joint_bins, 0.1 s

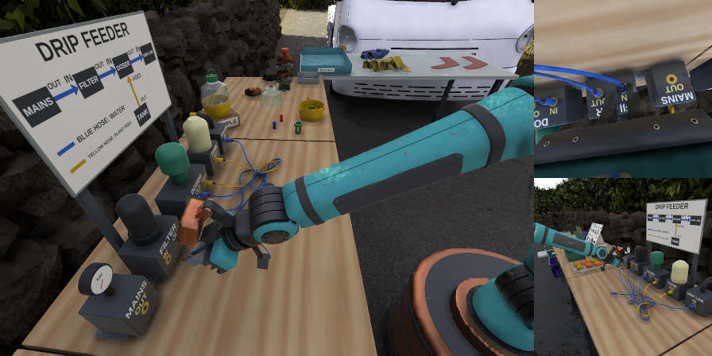R joints -1 15 103 -11 11 13, 939 2 845, 78 -3 -63, 4 100 0, 13. Camera 760 292 1308, 3 -77 -64, -100 -1 -4

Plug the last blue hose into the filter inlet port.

127 130 128 90 125 168 1
